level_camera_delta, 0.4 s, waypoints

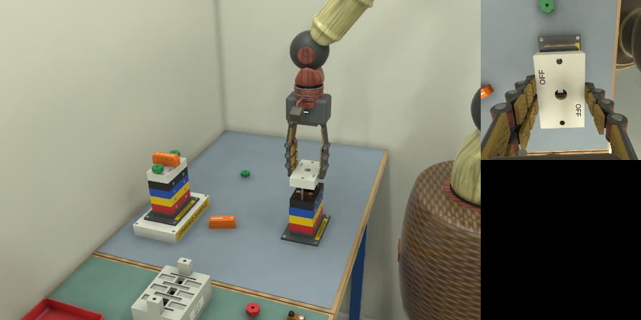R 131 535 1006, 0 100 0, 92 0 -39, 57. Camera 705, -2 45 89, 100 5 0

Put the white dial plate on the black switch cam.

R499504500500500500491
